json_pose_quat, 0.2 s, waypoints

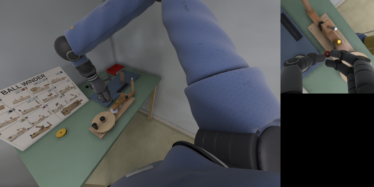R 613 -48 101, -4 -24 -97, -99 17 0, 4, tips 0 -17 158, 15 16 161, -15 5 159. Base. Camera 130 -40 577, 63 -32 -70, -45 -89 0
{"arm": {"position": [0.613, -0.048, 0.101], "rotation": [0.094, 0.638, -0.760, 0.079], "gripper": 0.004, "thumb": [0.000, -0.017, 0.158], "index": [0.015, 0.016, 0.161], "middle": [-0.015, 0.005, 0.159]}, "base": [0.000, 0.000, 0.000]}

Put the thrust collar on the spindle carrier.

{"arm": {"position": [0.592, -0.069, 0.131], "rotation": [0.131, 0.727, -0.659, 0.140], "gripper": 0.000, "thumb": [0.000, -0.014, 0.157], "index": [0.015, 0.012, 0.159]}}
